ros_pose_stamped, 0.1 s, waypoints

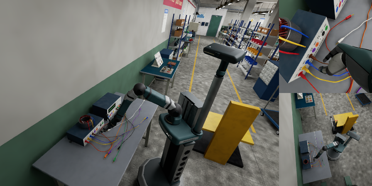R 638 -237 92, 83 20 -51, -28 -65 -71, 9, tips 15 29 125, 15 64 126, 7 43 74. Base. Camera 698 741 1108, -33 -79 -51, -94 34 8
pose: {position: {x: 0.6377, y: -0.2367, z: 0.0920}, orientation: {x: -0.811, y: 0.312, z: -0.406, w: 0.282}}
gripper: {position: 0.0094}
thumb: {thumb_x: 0.0151, thumb_y: 0.0293, thumb_z: 0.1245}
index: {index_x: 0.0152, index_y: 0.0642, index_z: 0.1258}
middle: {middle_x: 0.0066, middle_y: 0.0433, middle_z: 0.0738}
base: {forward: 0.0000, left: 0.0000, turn_left: 0.000}

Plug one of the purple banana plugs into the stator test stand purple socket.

pose: {position: {x: 0.6292, y: -0.1964, z: 0.0951}, orientation: {x: -0.878, y: 0.146, z: -0.377, w: 0.256}}
gripper: {position: 0.0135}
thumb: {thumb_x: 0.0151, thumb_y: 0.0264, thumb_z: 0.1245}
index: {index_x: 0.0151, index_y: 0.0673, index_z: 0.1258}
middle: {middle_x: 0.0065, middle_y: 0.0434, middle_z: 0.0726}
base: {forward: 0.0003, left: 0.0000, turn_left: 0.000}
